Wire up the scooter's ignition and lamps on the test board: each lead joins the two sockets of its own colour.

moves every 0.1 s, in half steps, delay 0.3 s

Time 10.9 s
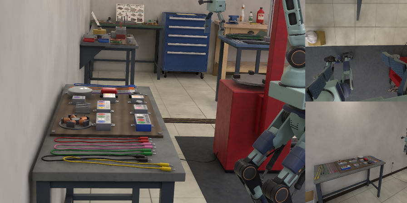C515 R583562845501600500464501593138e660490803

hold
B502500499
B508500498
B516501496
B524502494
B531502491
B538502489
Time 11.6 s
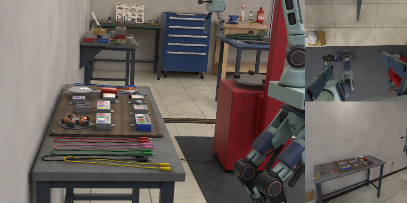C515 R582562845501600499464501593138e658490803

B545502488
B550502487
B555502485
B560503484
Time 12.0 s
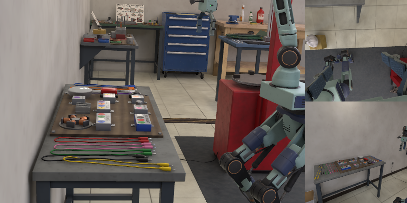C515 R570562842501600499467501594138e647490798

B564503483
B568503481
B569503481
B570503481
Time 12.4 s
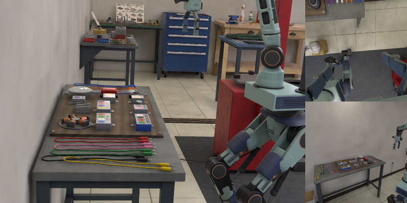C515 R549562837500600499471501596138e625490791

B570503481
B571503480
B569503481
B566503482
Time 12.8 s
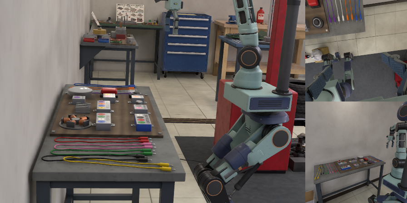C515 R523562833501600499477501597138e597490782

B565503483
B560502484
B556502485
B551502486
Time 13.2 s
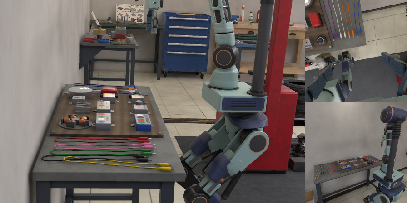C515 R498562831501600499483501598138e568490776

B543503488
B537502490
B530502492
B523501493
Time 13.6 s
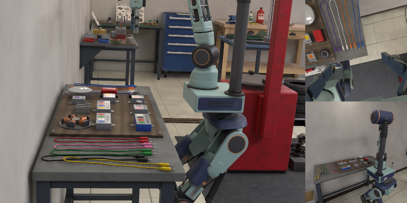C515 R477562830501600499487501599138e544490772

B515501495
B508500498
hold
hold
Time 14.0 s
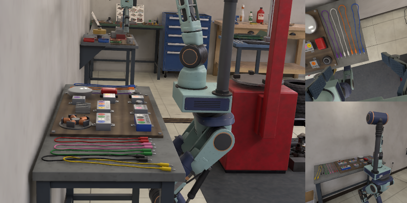C515 R467562830501600499489501599138e531490770

R500502498500500498460
R501516486501500492460
R501534470502500484460
R503552454502500476460
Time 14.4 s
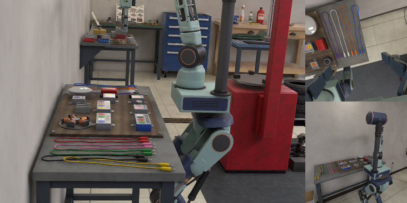C515 R466562830501600499490501599138e529490770

R504564444503500470460
R504574436503500466460
R505578434504502464460
R505580432504500464460
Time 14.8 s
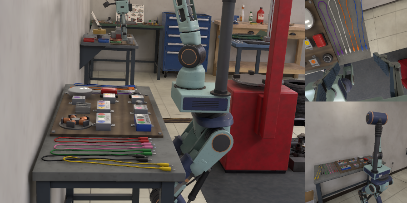C515 R467571823515599501490501599095e526490769

R505578432504500464460
R505578432504500464500
R505580434504500464500
R502584438503500468500
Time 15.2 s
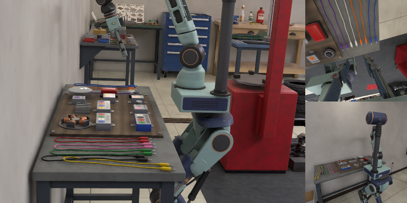C515 R468588808541591504490500599037e515494768

R503586446503502470500
R502584462502502476500
R500576478500500482500
R501558488499500490500
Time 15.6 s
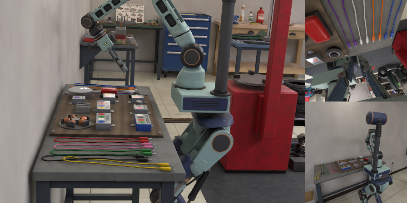C515 R469605794563577507490500599019e497503765

R498540496500500496500
R500520498
R500506500500500500500
hold
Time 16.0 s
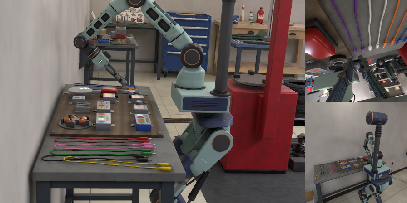C515 R469620790573568507490500600019e483515764

hold
hold
hold
R514512503
R528524505
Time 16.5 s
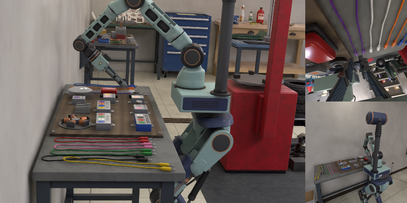C515 R469622790573568507490500600019e482517764

R532528505
R530528505500498502500
R526526505
R522522502
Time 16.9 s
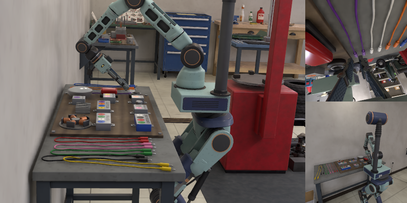C515 R473625790573568507490500600019e482517765

R516520502
R514518501
hold
R504504500
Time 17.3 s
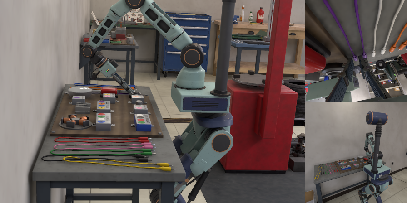C515 R479630791572569508490500599019e482516765

R504504500500500500482
hold
hold
hold
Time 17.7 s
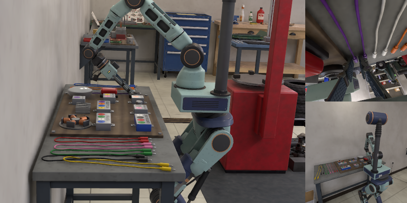C515 R480632791572569508490500599018e482517765

hold
hold
hold
hold
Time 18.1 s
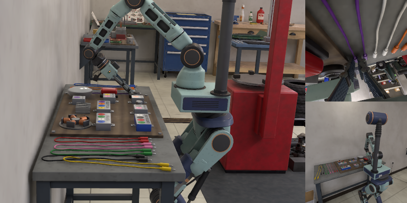C515 R480632791572569507490500599010e482516765

R502482502496496504500
R502456502491492509500
R500432500484488515500
R498420498482484516500
R495422493480482518500
R487432487478480520500
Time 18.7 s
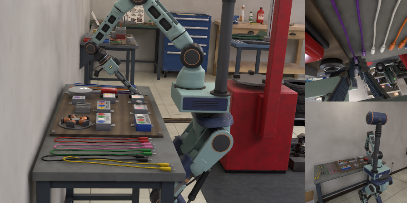C515 R480626791568573507485504599010e486512765

R478448478478480520500
R471464469478480520500
R463480464478480520500
R460490460478480520500
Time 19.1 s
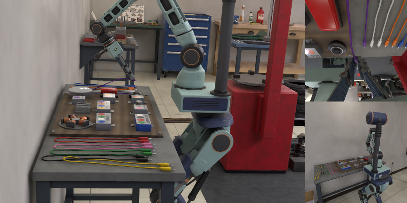C515 R478610789555583504470516594010e504499765

R456496455476480522500
R456498455476480522500
R456498457478482522500
R456498457478482522500
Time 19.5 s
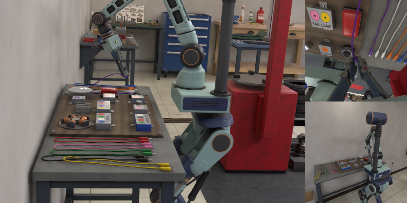C515 R470606781542591497453525584010e511495765

R456498455478480522500
R456498457478480522500
R456498455477480524500
R456498455476480524500
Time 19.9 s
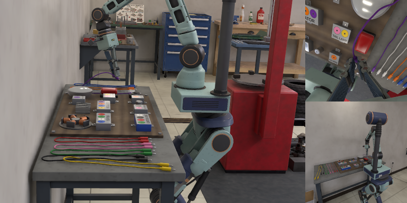C515 R460606771528595486437529572010e514494765

R454498455476480522500
R454500459478480522500
R454500455478480522500
R456498455478482522500
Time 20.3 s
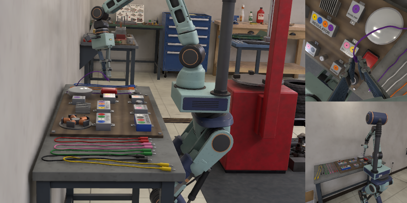C515 R451605762515595473422528556010e514494766

R456500457478482522500
R456500457478480522500
R454500455476480524500
R454498457478482522500
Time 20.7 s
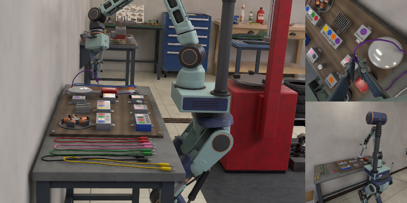C515 R441605752506591459411523539010e511496769

R454500457478480522500
R454506457478480522500
R465522466480484520500
R474536477482488516500
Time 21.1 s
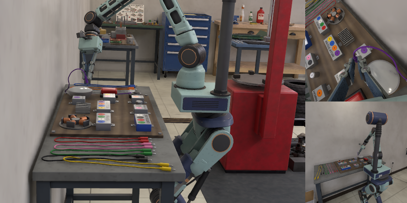C515 R431605743499583444403513522010e506499773

R487540487487492511500
R494534495493494507500
R500520500
hold
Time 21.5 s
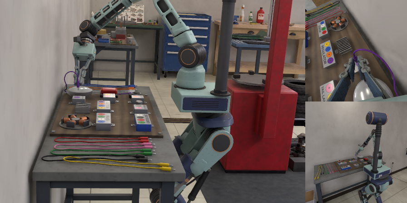C515 R424611736496574433400502509010e498505779

hold
hold
R502506498
R502514498500500502500
R500514500
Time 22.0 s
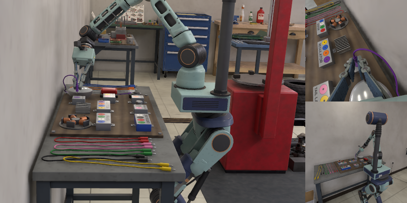C515 R423614736495573432400500507010e495508781

R498510502
R500508500
R500510500
R500512500
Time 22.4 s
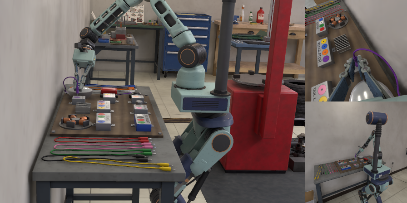C515 R424616736494573431400499507010e495509782

R500514500
R500516500
R502516500
R502518500
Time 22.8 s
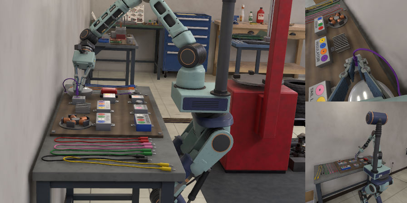C515 R423618736494572431400499507010e494510783

R502522500
R502520502
R502520502
R502522500
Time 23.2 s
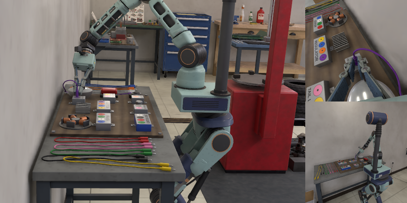C515 R423620736494572431400498507010e493511783

hold
hold
R502520500
R502518500
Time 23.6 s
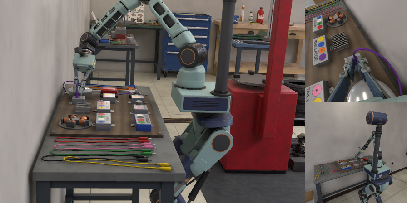C515 R423621736494571430400498507010e492512784

R502510500
R500500500504500498510
R500500500504500498507
hold
R500498498
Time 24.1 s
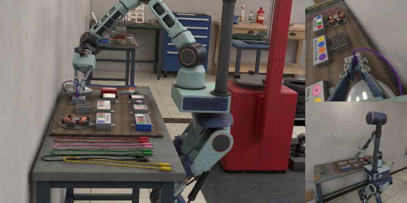C515 R423621736494572430400498507010e492512784

R500494502500500500500
R503480514
R503460528502502498500
R504436537507504495500
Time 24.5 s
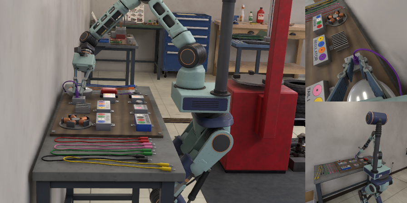C515 R423621736494573431400499507018e493511783

R504418541511508491500
R506408541518512486500
R512410541522514482500
R520434540524518480500
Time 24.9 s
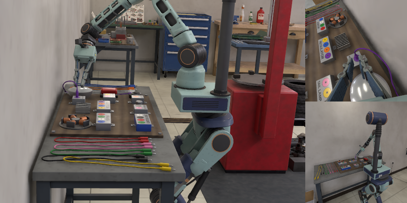C515 R424610742494575434400501510018e497507782

R528460541526520479500
R534484540526518477500
R536500540524518478500
R540508540526518479500
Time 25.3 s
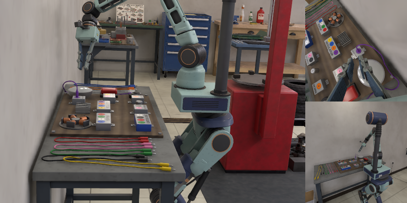C515 R427593751497585448403511523018e507499774

R540506540526518479500
R540506540526518477500
R538508540526520477500
R538508540526520479500
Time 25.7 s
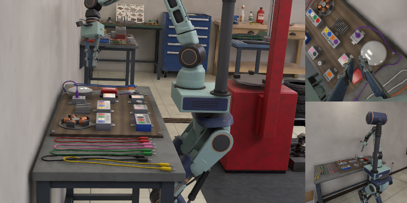C515 R436593760506594465410520539018e512496770

R538506538526518479500
R540506540526518479500
R538508540526518479500
R538508538526518479500
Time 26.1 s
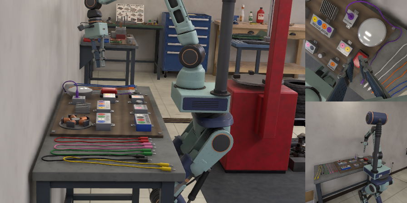C515 R444594769518597482421525557018e512495767

R538508538528520477500
R536508538526520479500
R536510540526518479500
R538510540526518479500
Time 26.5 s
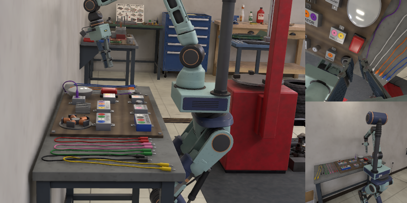C515 R453596778532595498434524572018e511495765

R536510538526518479500
R536512538526518479500
R532520537526520479500
R529546533526518479500
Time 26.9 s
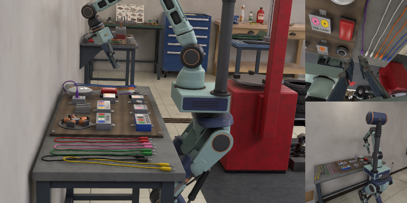C515 R461597786547587511449517584018e506498764

R521570526524516480500
R511582513518514486500
R506580505513510489500
R502568500509506493500
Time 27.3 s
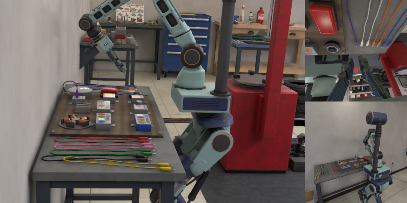C515 R468605794563575519464507593018e497503764

R498546498506502497500
R498524500
hold
R500500500
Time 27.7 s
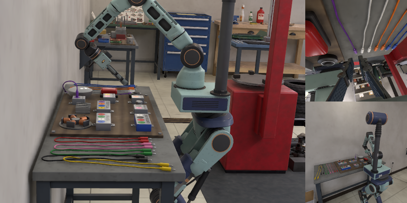C515 R469620795570568521471501596018e484514764

hold
R502500500
R514510503
R526522505
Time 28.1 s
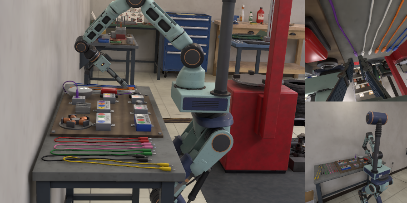C515 R469622795570568522470500596018e483516763

R530526505
R526524505500500502500
R521524506
R518522506
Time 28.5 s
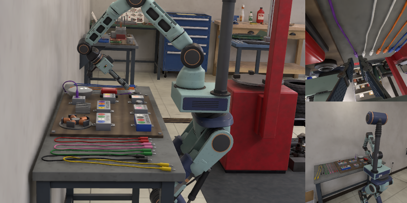C515 R473626796570568522470500596018e483515764

R516520504
R514516503
hold
R502504502
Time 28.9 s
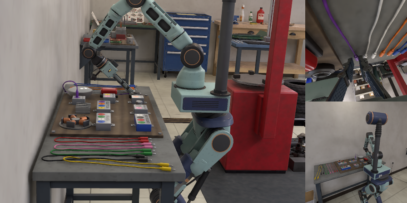C515 R477631797569569522470500596018e483515764

R502504502500500500482
hold
hold
hold
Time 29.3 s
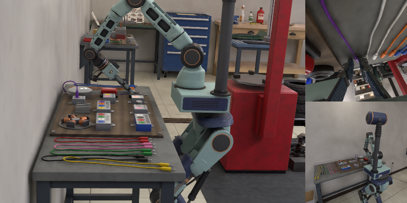C515 R478632797569569521470500596018e483516765

hold
hold
hold
hold
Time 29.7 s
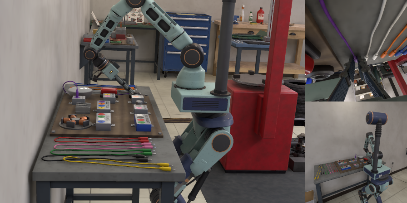C515 R479632797570569521471500596011e483516765

R502480502496494504500
R502456502489490507500
R502432500483488510500
R500422498479486512500
R497422490477482514500
R496432479474480516500
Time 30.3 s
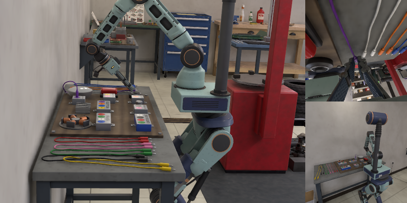C515 R479626797566573521466504594011e487511765

R491450469474482516500
R488464461474482516500
R483480452474480516500
R481492446474480516500
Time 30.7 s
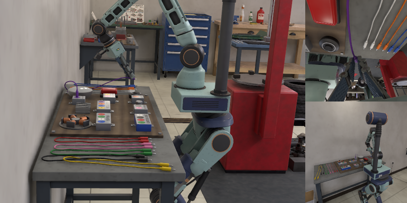C515 R478610794554583515452516586011e505498766

R480496444474482516500
R480498442474482517500
R480498440474480517500
R480498440472480517500
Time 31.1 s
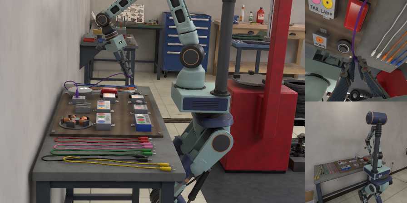C515 R474606783542591505437524574011e515493764

R478498441472480517500
R480498442472480517500
R480498442474482517500
R478500441474482517500
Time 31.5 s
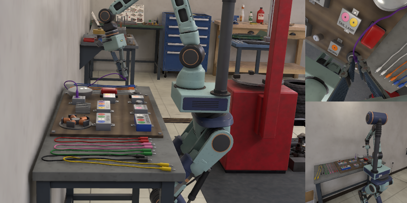C515 R470606770530595492424529558011e521491763

R478500441474482516500
R478498441474480517500
R480498442474480517500
R478498439472480517500
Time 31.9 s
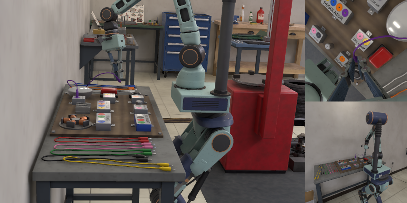C515 R465606757519595477413528541011e524490763

R478500439472480517500
R478500441474482517500
R478500439474482517500
R478500439472480517500
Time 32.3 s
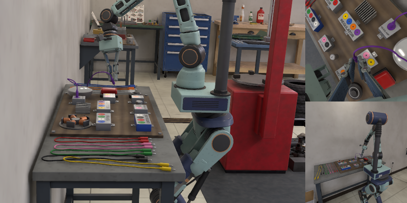C515 R460605744512591461405522522011e523491764

R478502441472480517500
R478506443474482516500
R483522454478484514500
R487536469481486512500
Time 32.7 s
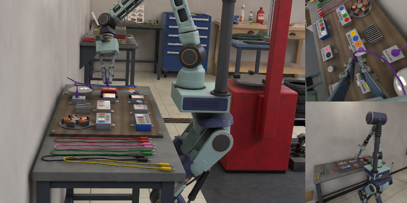C515 R456605731508583445401512504011e519492765

R491540485485490511500
R496534496
R500518498498498502500
hold
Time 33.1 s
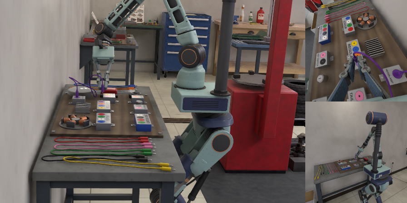C515 R452611722508574433400502491011e510496769

hold
hold
R502506500500500502500
R504514502
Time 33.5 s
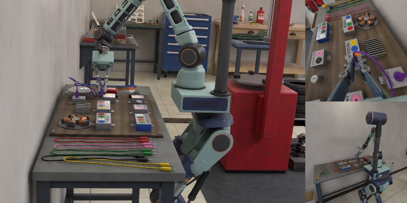C515 R452614722508573432401500489011e506499772

R502514502500502502500
R500510500
R500508500
R500510500
